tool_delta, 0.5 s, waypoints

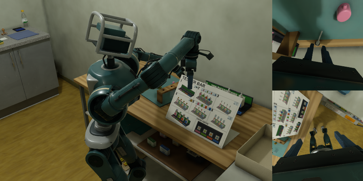R 227 627 1163, 0 100 0, -13 0 -99, 110. L 350 1024 1921, 65 76 9, -14 0 99, 27. Base. Camera 1073, -2 50 87, 100 4 0

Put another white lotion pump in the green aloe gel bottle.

R500500500 L511500518499472499500 B500500500
